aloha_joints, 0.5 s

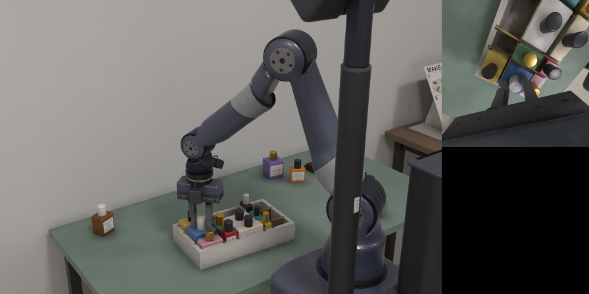R joints -31 32 100 0 49 80, 400 206 91, -1 0 -100, -76 -66 1, 29. Torso joints 518. Base. Camera -799 908 899, 77 -49 -39, -55 -84 -2
[-0.541, 0.552, 1.738, 0.008, 0.857, 1.392, 0.26, 0.518, 0.000, 0.000, 0.000]

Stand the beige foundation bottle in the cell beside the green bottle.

[-0.520, 0.471, 1.739, 0.007, 0.937, 1.372, 0.26, 0.518, 0.000, 0.000, 0.000]
